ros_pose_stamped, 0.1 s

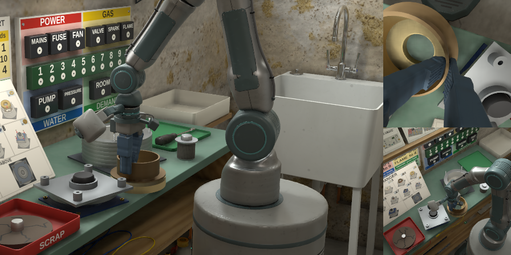R 363 41 62, 0 0 -100, 10 100 0, 4. Base. Camera -357 1470 632, 34 -90 -27, -93 -36 4
pose: {position: {x: 0.3628, y: 0.0414, z: 0.0617}, orientation: {x: 0.050, y: 0.999, z: 0.002, w: 0.002}}
gripper: {position: 0.0043}
base: {forward: 0.0000, left: 0.0000, turn_left: 0.000}

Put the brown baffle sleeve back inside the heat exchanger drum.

pose: {position: {x: 0.3643, y: 0.0395, z: 0.0987}, orientation: {x: 0.050, y: 0.999, z: 0.000, w: 0.002}}
gripper: {position: 0.0000}
